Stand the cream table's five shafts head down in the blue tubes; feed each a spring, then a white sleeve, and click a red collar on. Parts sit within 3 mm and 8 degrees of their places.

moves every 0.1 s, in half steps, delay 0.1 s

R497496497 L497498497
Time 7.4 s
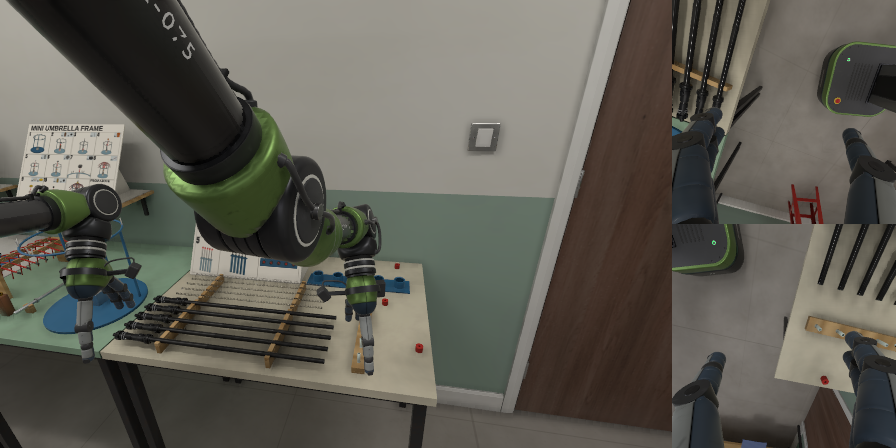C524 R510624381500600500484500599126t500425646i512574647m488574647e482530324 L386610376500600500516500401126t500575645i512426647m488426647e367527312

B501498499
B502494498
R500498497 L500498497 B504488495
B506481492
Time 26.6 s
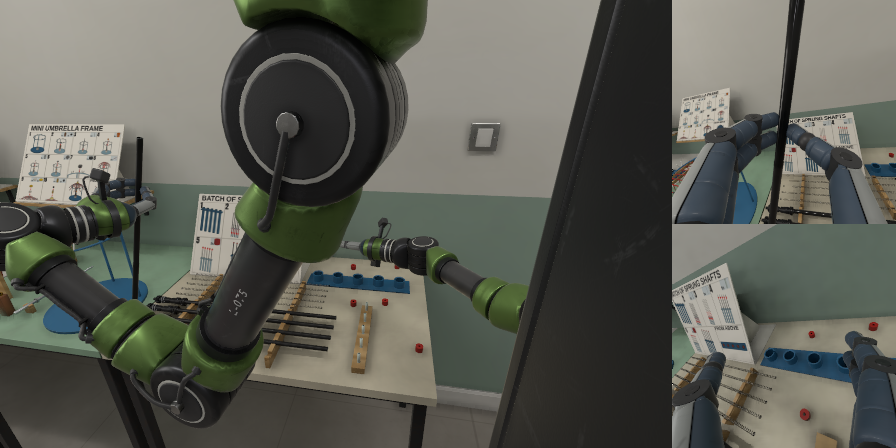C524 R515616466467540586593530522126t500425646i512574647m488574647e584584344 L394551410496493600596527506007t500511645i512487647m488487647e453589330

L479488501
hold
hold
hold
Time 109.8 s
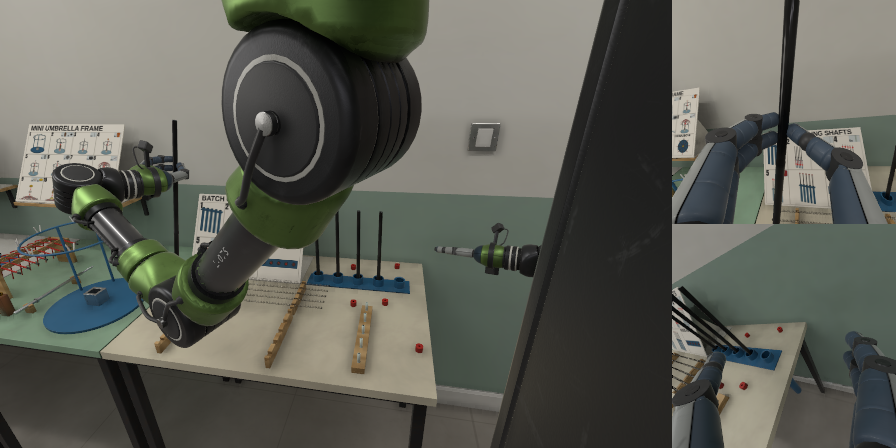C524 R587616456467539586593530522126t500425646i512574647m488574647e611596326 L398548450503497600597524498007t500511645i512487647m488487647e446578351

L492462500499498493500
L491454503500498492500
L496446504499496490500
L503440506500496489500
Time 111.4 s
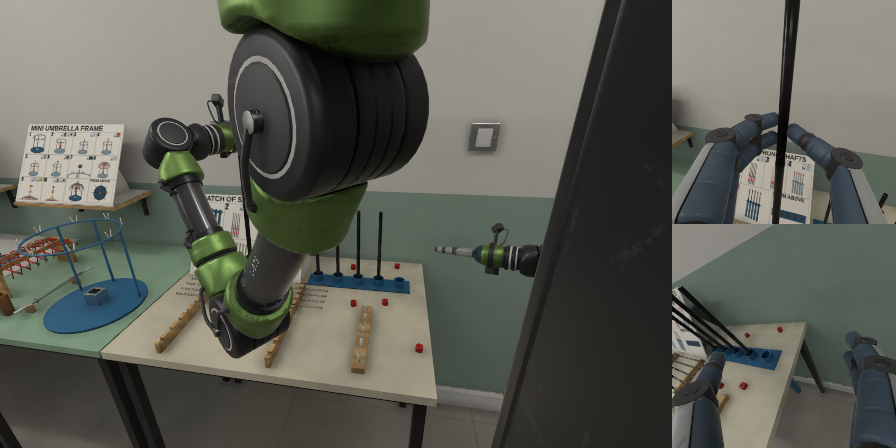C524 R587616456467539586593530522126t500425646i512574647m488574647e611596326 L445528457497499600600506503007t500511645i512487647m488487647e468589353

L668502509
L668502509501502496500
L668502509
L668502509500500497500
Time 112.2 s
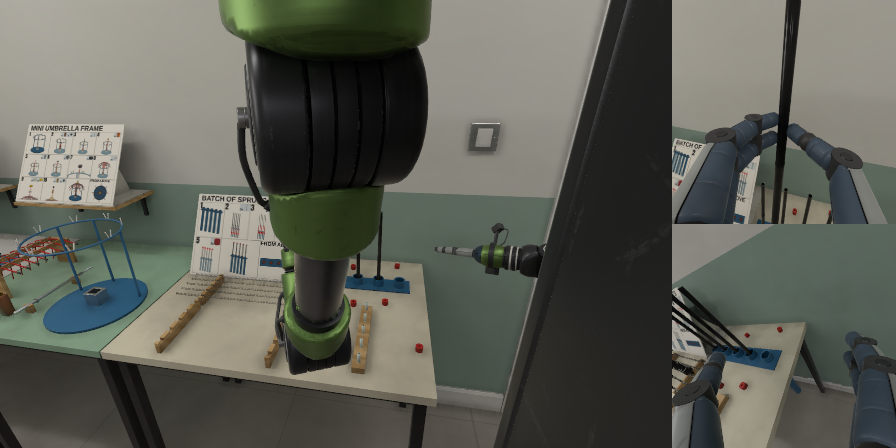C524 R587616456467539586593530522126t500425646i512574647m488574647e611596326 L499530462497499600600502503007t500511645i512487647m488487647e493596351

L649510530
L644512536
L635514542501502499500
L625514546
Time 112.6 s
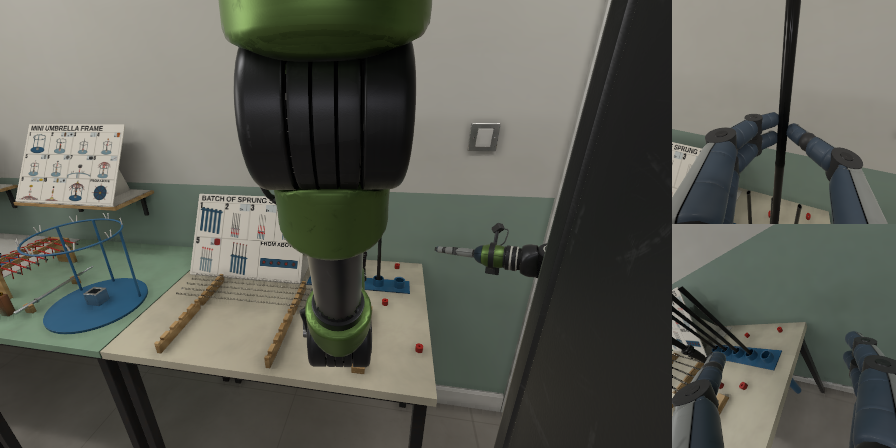C524 R587616456467539586593530522126t500425646i512574647m488574647e611596326 L523532468498500600600501502007t500511645i512487647m488487647e502595353

L612514547
L600516545499502499500
L583514542
L567514538
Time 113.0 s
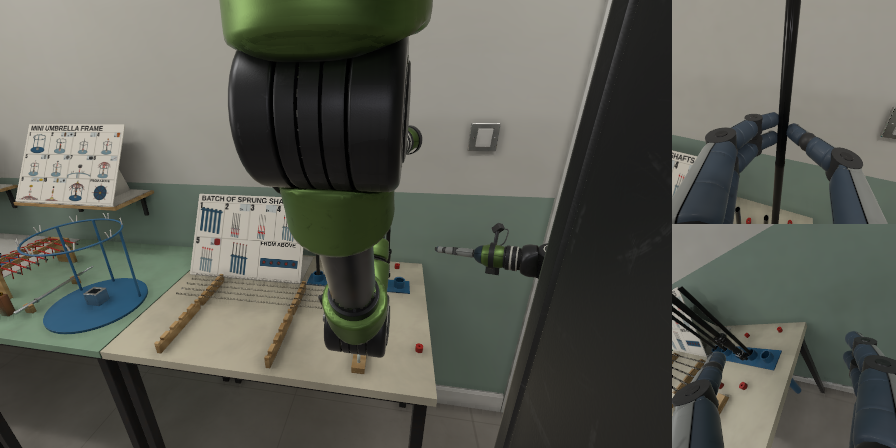C524 R587616456467539586593530522126t500425646i512574647m488574647e611596326 L540535476498500600600501502007t500511645i512487647m488487647e509592357

L552508530500502500500
L536506523
L524504516
L514502509
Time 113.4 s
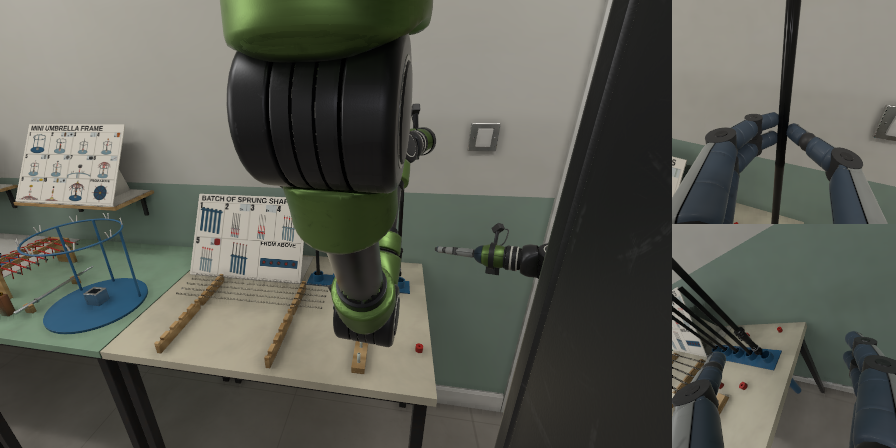C524 R587616456467539586593530522126t500425646i512574647m488574647e611596326 L548537481499500600600501501007t500511645i512487647m488487647e512590360

L507500504
L503500500500502500500
hold
L500498497
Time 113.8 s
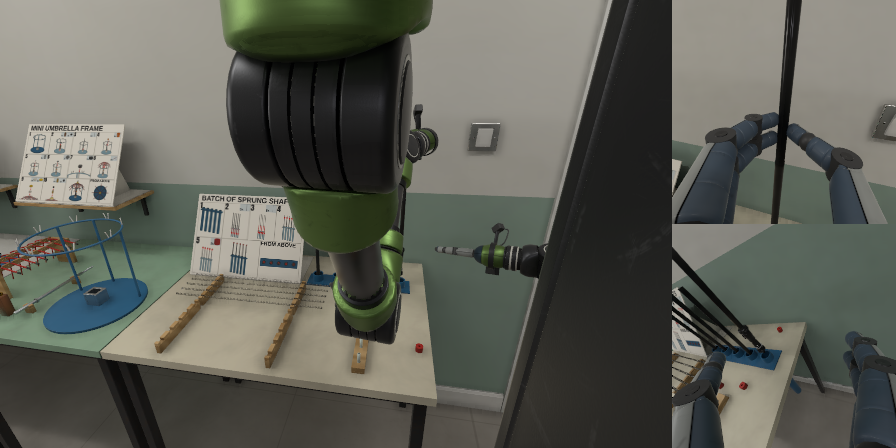C524 R587616456467539586593530522126t500425646i512574647m488574647e611596326 L549537482499500600600501501007t500511645i512487647m488487647e512590361

hold
hold
hold
hold
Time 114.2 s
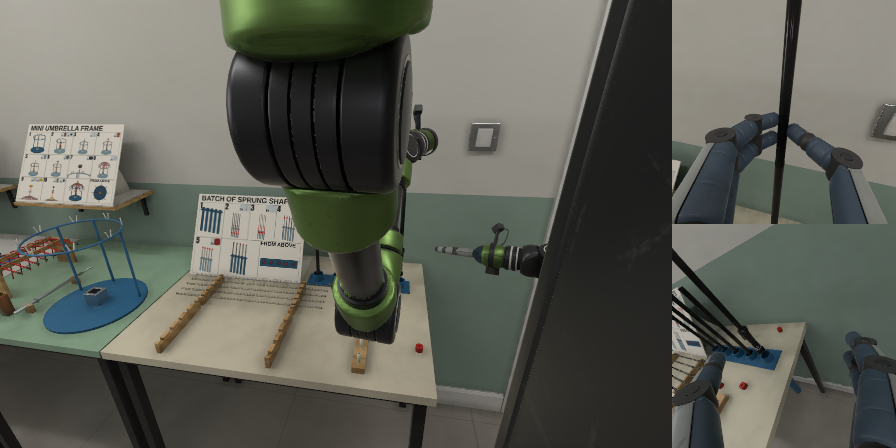C524 R587616456467539586593530522126t500425646i512574647m488574647e611596326 L549537482500500600600501500007t500511645i512487647m488487647e512590361

hold
hold
hold
L497498497
hold
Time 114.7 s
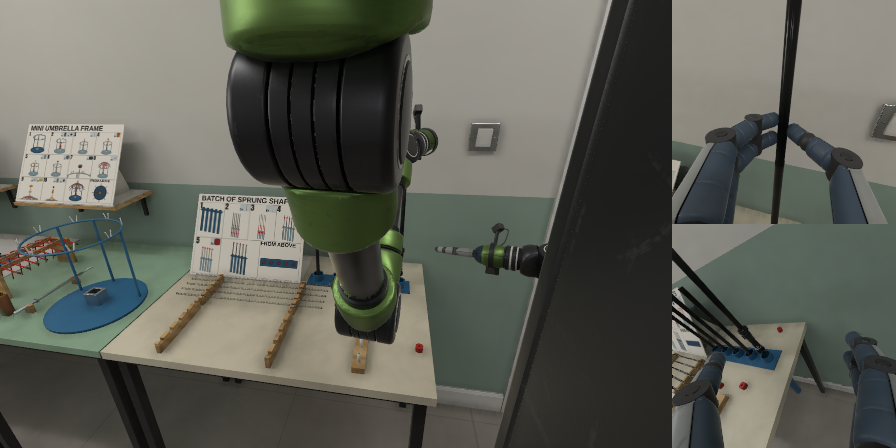C524 R587616456467539586593530522126t500425646i512574647m488574647e611596326 L549537482500500600600501500007t500511645i512487647m488487647e512590361

hold
hold
L500498497
L503500497
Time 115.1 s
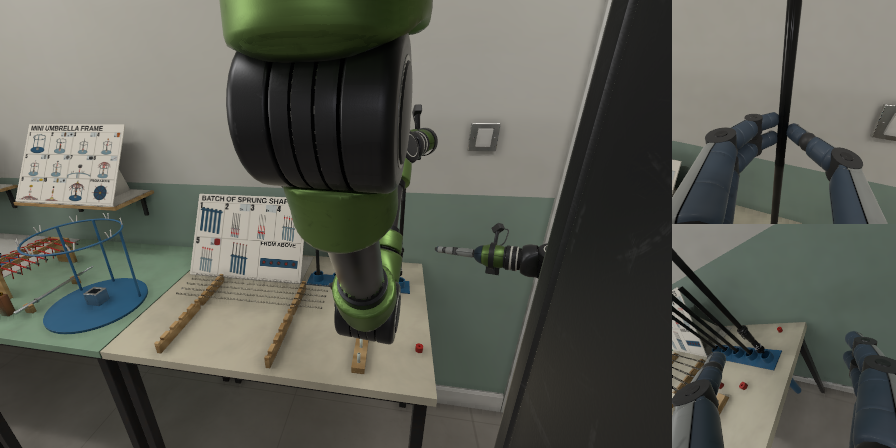C524 R587616456467539586593530522126t500425646i512574647m488574647e611596326 L549537482500500600600501500007t500511645i512487647m488487647e512590361

L503502497
L504504496
L504506496
L504508496
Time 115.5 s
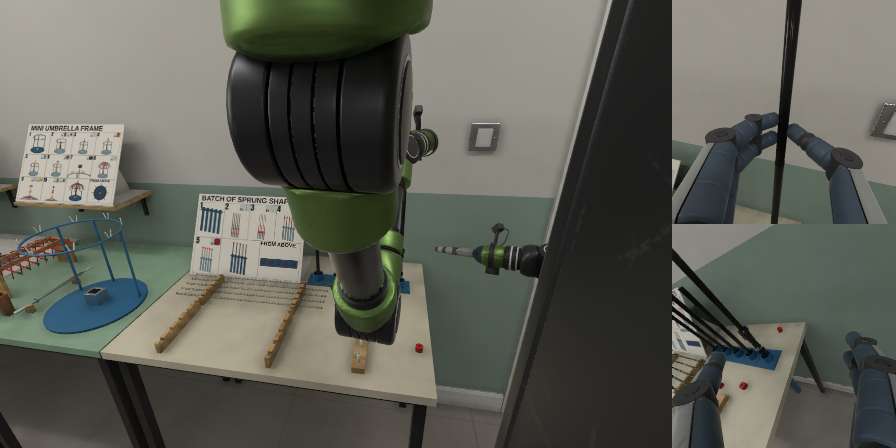C524 R587616456467539586593530522126t500425646i512574647m488574647e611596326 L549538482500500600600501500007t500511645i512487647m488487647e512590360

L501510496
L501510496
L500510497
L500510497
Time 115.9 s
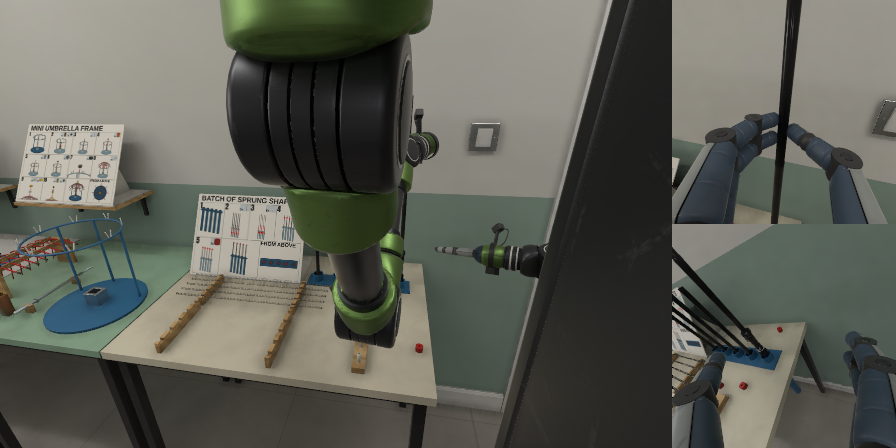C524 R587616456467539586593530522126t500425646i512574647m488574647e611596326 L550540482500500600600501500007t500511645i512487647m488487647e512591359

L500510497
L500510497
L500510497
L500510497
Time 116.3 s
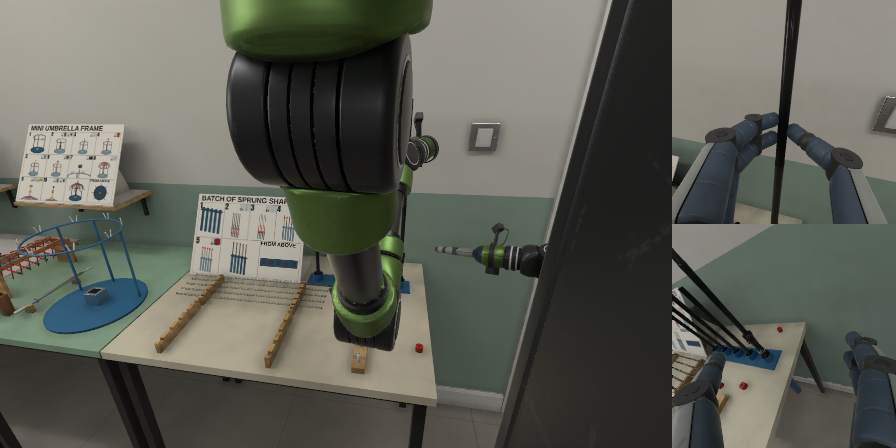C524 R587616456467539586593530522126t500425646i512574647m488574647e611596326 L550542482500500600600501500007t500511645i512487647m488487647e511591358

L500510497
hold
L500504497
L500502497
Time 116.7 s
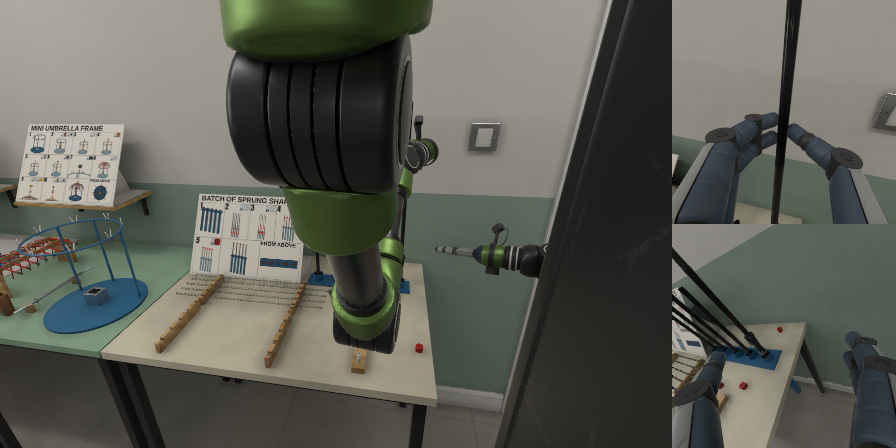C524 R587616456467539586593530522126t500425646i512574647m488574647e611596326 L550543482500500600600501500007t500511645i512487647m488487647e511592357

hold
hold
hold
L500512497
L503530497
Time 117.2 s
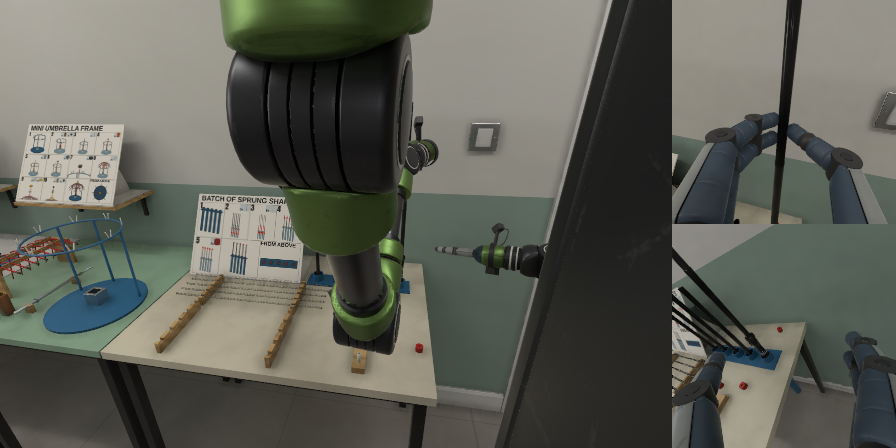C524 R587616456467539586593530522126t500425646i512574647m488574647e611596326 L550544482500500600600501500007t500511645i512487647m488487647e511592357

L501558496
L500576497
L499586496
L500588497
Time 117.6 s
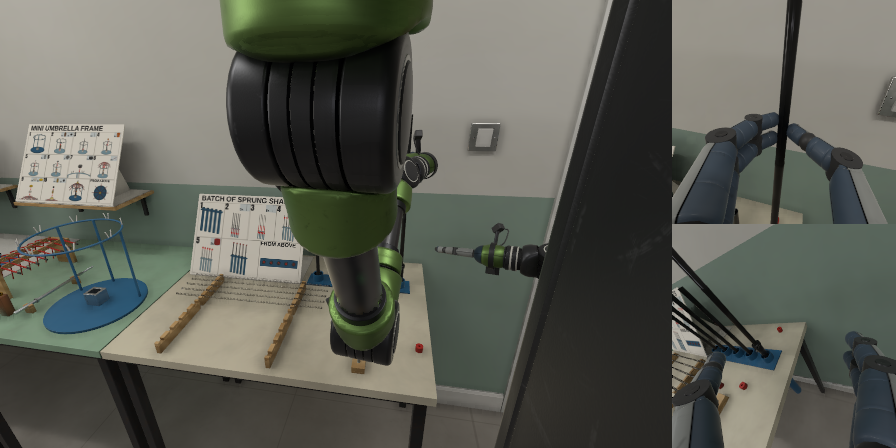C524 R587616456467539586593530522126t500425646i512574647m488574647e611596326 L550555482500500600600501500007t500511645i512487647m488487647e510594352

L500586497
L500586497
L500600497
L499614499
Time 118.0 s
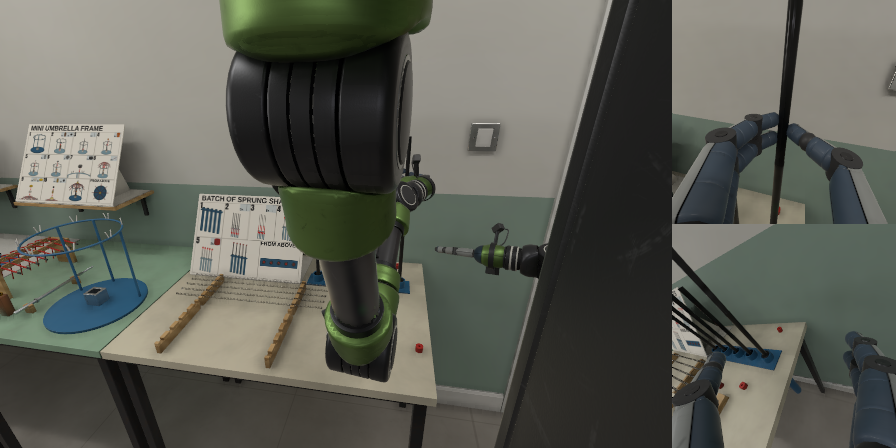C524 R587616456467539586593530522126t500425646i512574647m488574647e611596326 L550570482500500600600501500007t500511645i512487647m488487647e508597347

L497628497
L497634497
L497638497
L497638497
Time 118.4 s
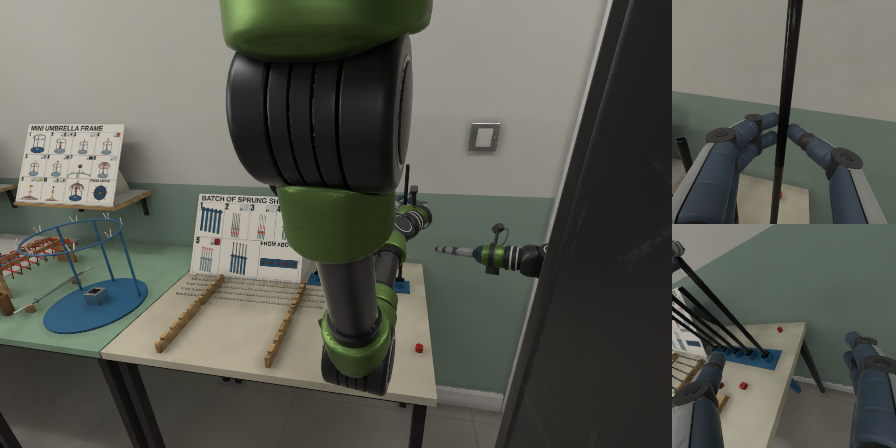C524 R587616456467539586593530522126t500425646i512574647m488574647e611596326 L550592482500500600600501500007t500511645i512487647m488487647e507598343

L497636497
L497630497
L499616499
L499598499
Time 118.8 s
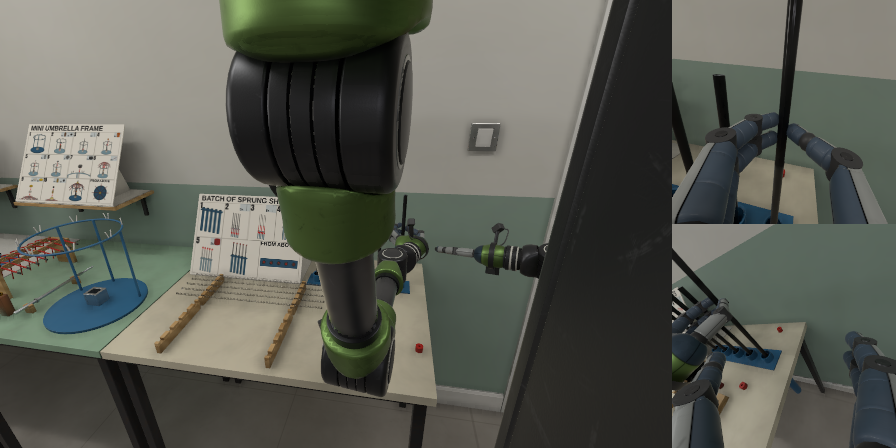C524 R587616456467539586593530522126t500425646i512574647m488574647e611596326 L550614481500500600600501500007t500511645i512487647m488487647e507598344

L499570499
L497544497
L499520499
hold
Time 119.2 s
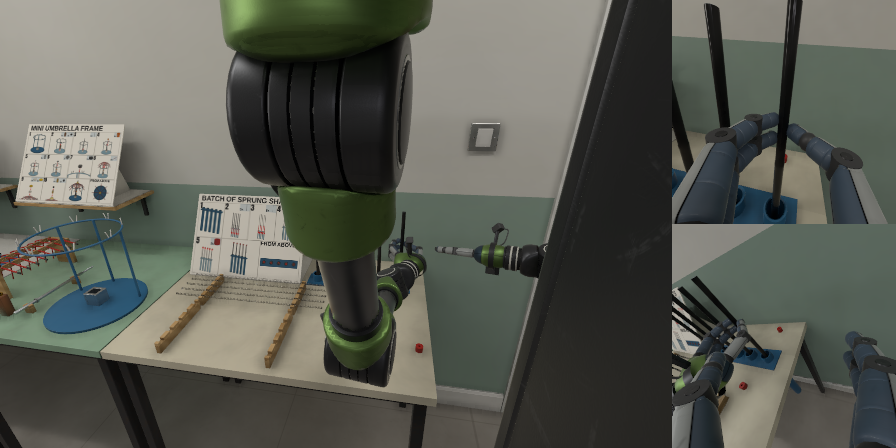C524 R587616456467539586593530522126t500425646i512574647m488574647e611596326 L550623482500500600600501500007t500511645i512487647m488487647e508597347

hold
L500500497
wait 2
R493486504500502497500 L500500492t500497500i500503499m500503499
R483470511500504497500 L499500484t500501500i500501500m500501500
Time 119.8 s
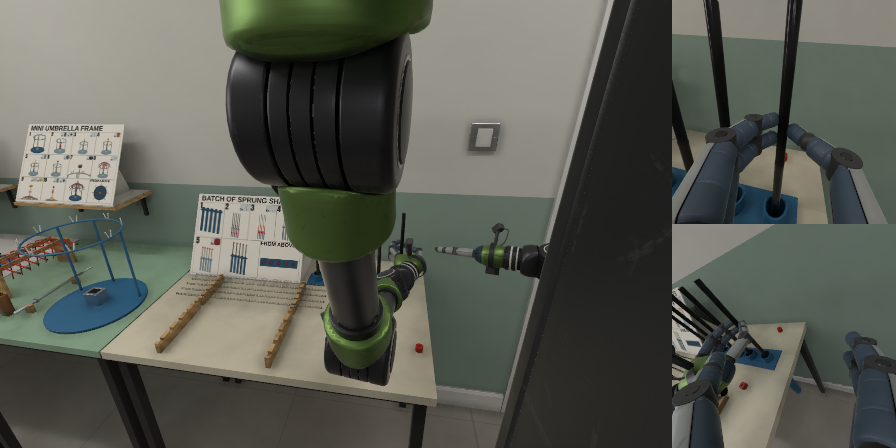C524 R587616456468540586593529522126t500425646i512574647m488574647e611596326 L550624481500500600600501500007t500511645i512487647m488487647e508597347

R467444524499506496500 L499500467t500501500i500498500m500498500
R456422532497508497500 L496500453500500503500t500502499i500497500m500497500
R447406537499508499500 L481506443505504514500t500503500i500496500m500496500
R443400536500510500500 L458512440512512527500i500498500m500498500
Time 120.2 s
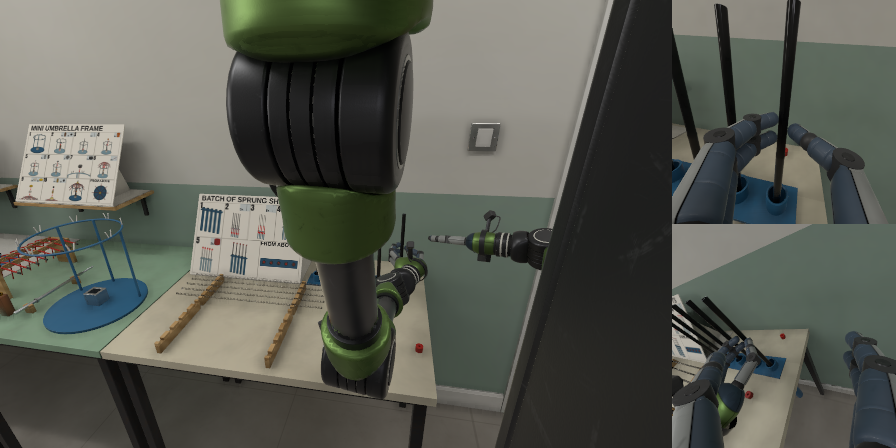C524 R581606461472541587594528518126t500425646i512574647m488574647e608595329 L549624475500500600600503500012t500514645i512484647m488484647e506599340

R439398534501510501500 L433522442515518541500t500503500
R434400533500512503500 L417528447515522553500
R427408534499512504500 L410532448513524560500
R418418533496512507500 L407536451509526564500t500501500
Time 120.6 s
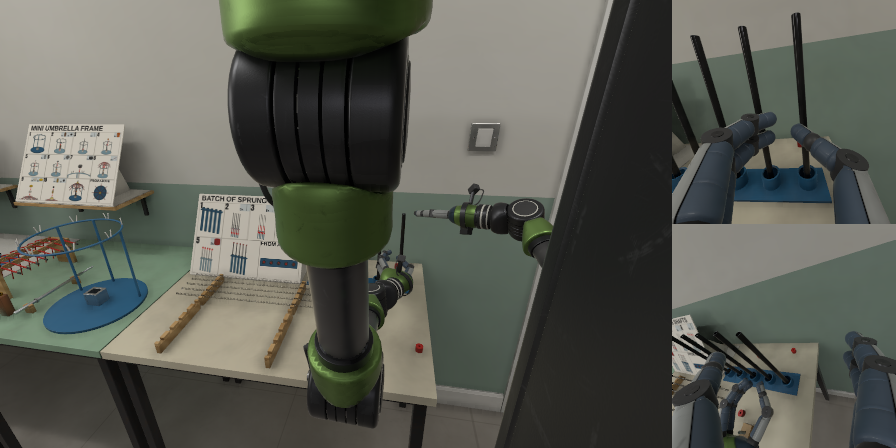C524 R570590467477541588595529512126t500425646i512574647m488574647e604592336 L537628466513493599595530490016t500516645i512483647m488484647e501601331

R406436530491510508500 L404536453503524564500
R396452528490510510500 L403534458499522565500
R389470527484508510500 L402532462493520565500
R385482525483508511500 L400530463489520566500
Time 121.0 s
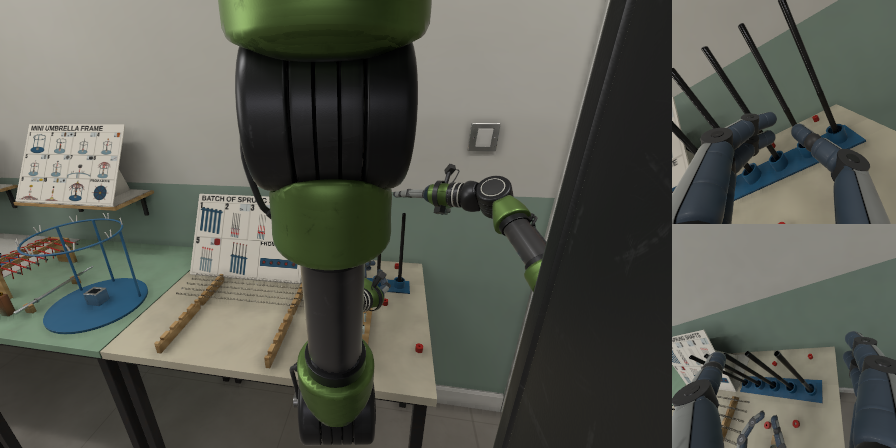C524 R554581473480545587594534504126t500425646i512574647m488574647e597587343 L522634459528499596576562478016t500517645i512483647m488484647e498602326

R382490522481508510500 L400528466484518566500
R381494518481508510500 L400528466479516565500
R381496515480508508500 L400524466475512563500
R380494514481508510500 L399522465472510563500
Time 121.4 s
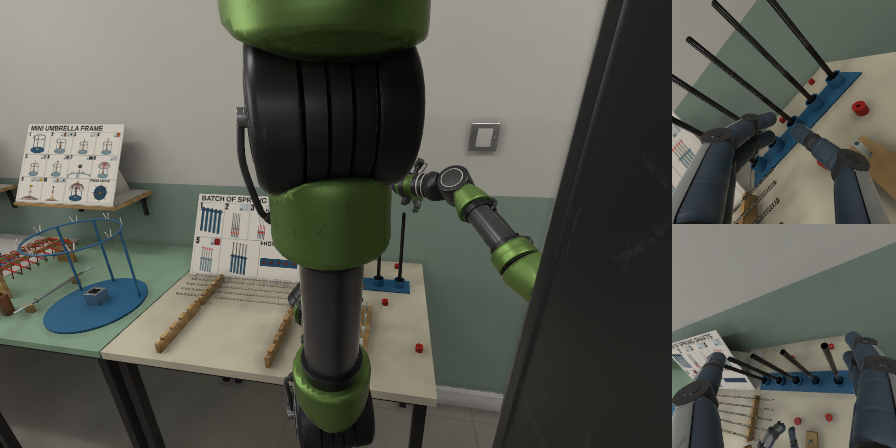C524 R535581477481554582592539496126t500425646i512574647m488574647e587580350 L506640454534520592546581465016t500517645i512483647m488484647e497602325

R380492511481508510500 L400520463468508562500
R380492505481510510500 L402520462467506560500
R381490501483510511500 L411520463462504559500
R385488497484510510500 L423522466460504556500
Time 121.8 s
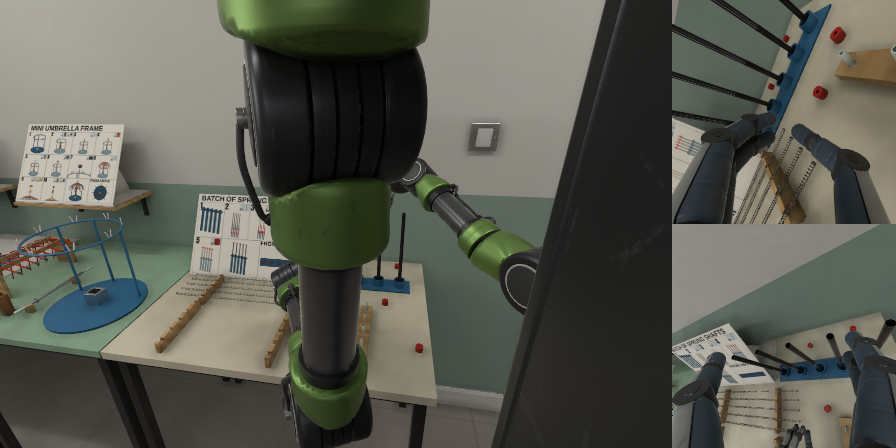C524 R515580478482561577589543486126t500425646i512574647m488574647e576570356 L489645447527547584515584448016t500517645i512483647m488484647e496602326

R404488493489508508500 L442526472457506553500
R428488492490506507500 L463530483457508547500
R458492494 L484534498467506535500
L498534513480504522500
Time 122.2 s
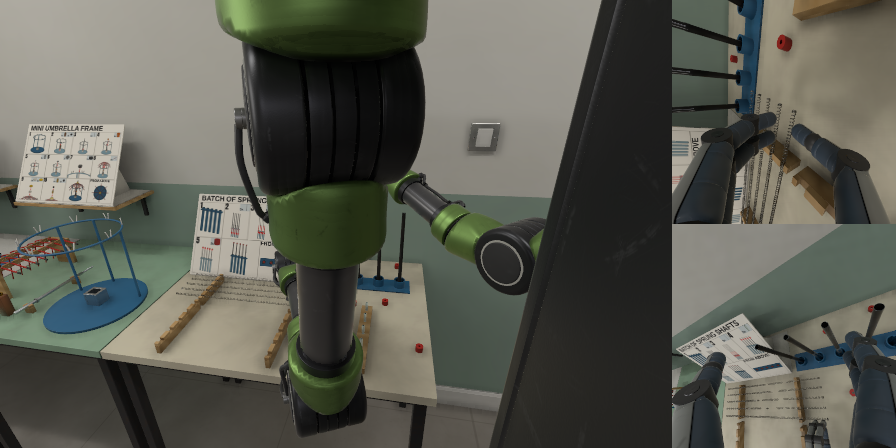C524 R501579478482565574587546480126t500425646i512574647m488574647e568563359 L481650444514570570492571430016t500517645i512483647m488484647e495601333

L504530518490502513500
L505522517
L504512513
hold
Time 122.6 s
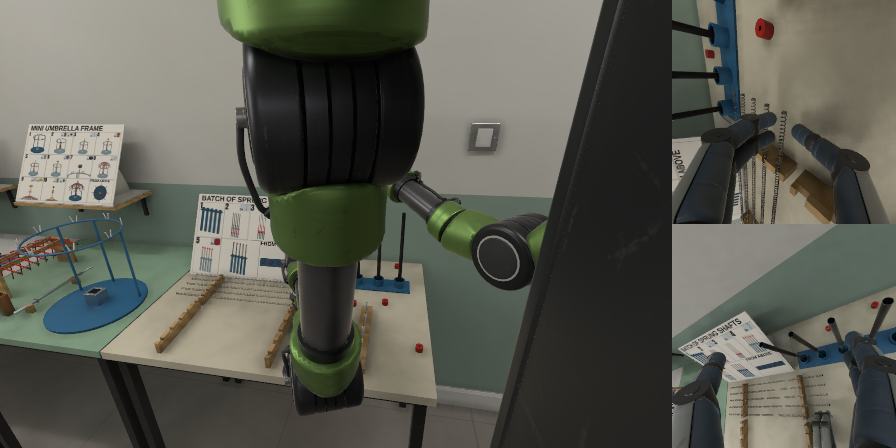C524 R500579478482566573586546480126t500425646i512574647m488574647e568562359 L481655447511574566487567427016t500517645i512483647m488484647e494600337

hold
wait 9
L503496500
hold
hold
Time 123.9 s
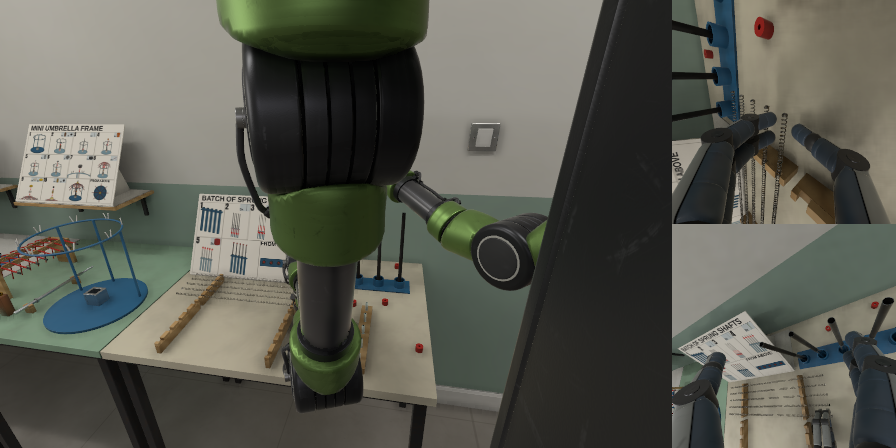C524 R500579478482566573586546480126t500425646i512574647m488574647e568562359 L481655447511574566487567427016t500517645i512483647m488484647e494600338

hold
Lt500498501i500502501m500502501
Lt500497501i500504499m500505499
Li500505499
Lt500495499i500505498m500505498
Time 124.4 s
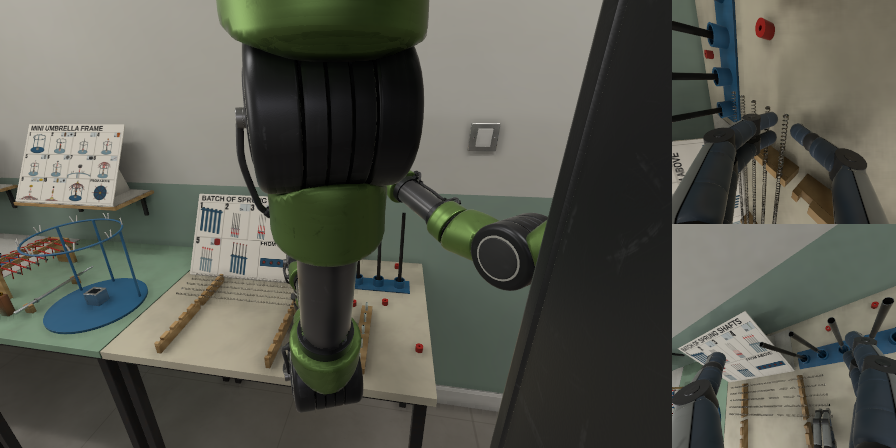C524 R500579478482566573586546480126t500425646i512574647m488574647e568562359 L481655447511574566487567427011t500515646i512486647m488487647e494600338

Lt500495499i500505499m500505499
L501498496t500495499i500504499m500504499
Lt500495499i500504499m500504499
Lt500494498i500505498m500505498
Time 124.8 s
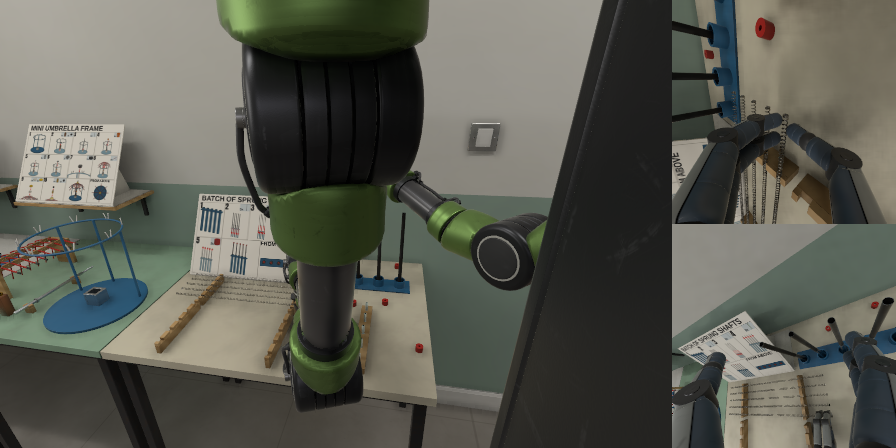C524 R500579478482566573586546480126t500425646i512574647m488574647e568562359 L481655447511574566487567427004t500511646i512490646m488490646e494600338

Lt500494498
L501498499t500493497i500505498m500505498
Li500505498
Lt500493497
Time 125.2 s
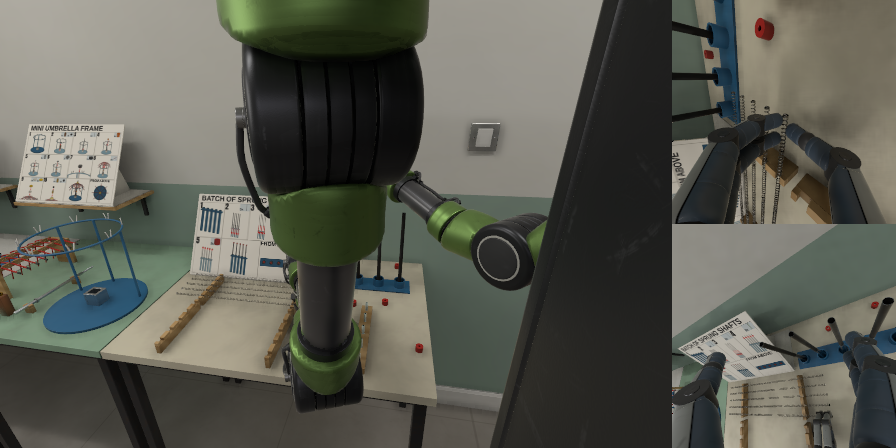C524 R500579478482566573586546480126t500425646i512574647m488574647e568562359 L481655447511574566487567427003t500510645i512490646m488490646e494600338

hold
hold
L500490497504500496500
L500478497509500492500
L500462497519500485500
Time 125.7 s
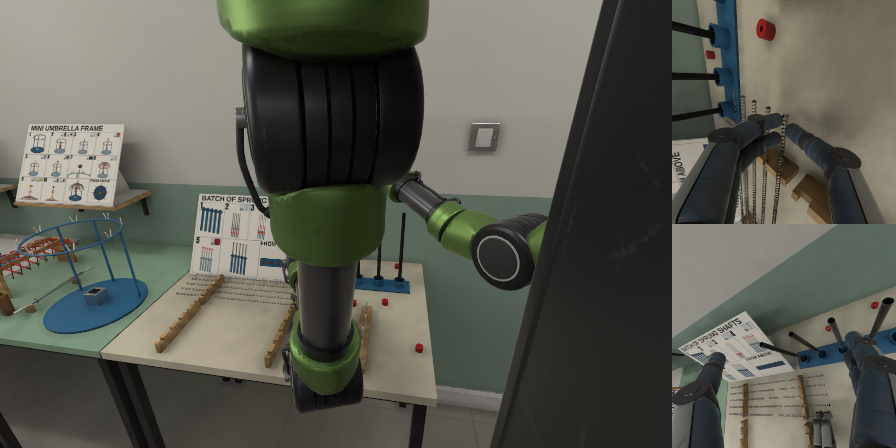C524 R500579478482566573586546480126t500425646i512574647m488574647e568562359 L481654447512573568489569428003t500510645i512490646m488490646e494600337

L499446496529500478500
L496430493536498471500
L493416496540496467500
L490410496543492464500
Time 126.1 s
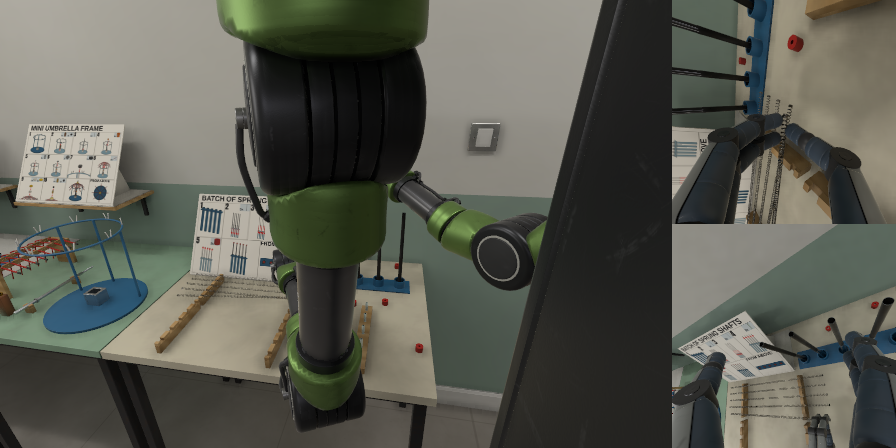C524 R500579478482566573586546480126t500425646i512574647m488574647e568562359 L481644447521558579500581441003t500510645i512490646m488490646e494601330

L486406497543492464500
L479402498543488461500
L475396500542488462500
L466388502539486460500
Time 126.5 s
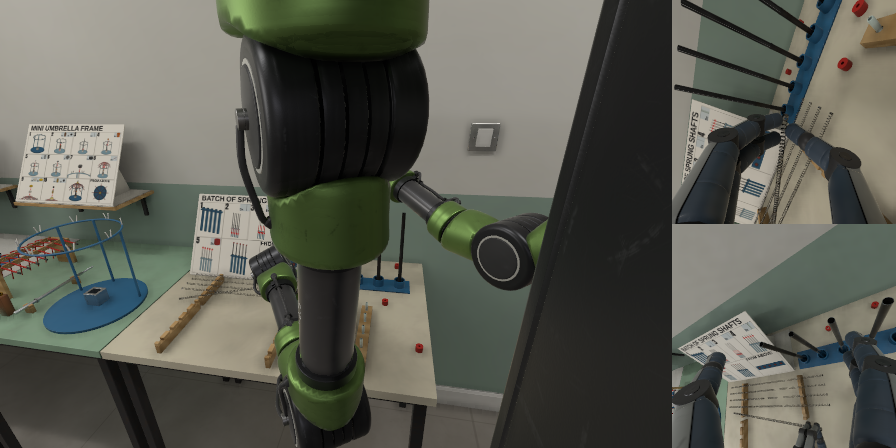C524 R500579478482566573586546480126t500425646i512574647m488574647e568562359 L478628447525532591522590462003t500510645i512490646m488490646e495602324

L459382504537484458500
L449372505533482457500
L440366508529482455500
L435358508523484455500
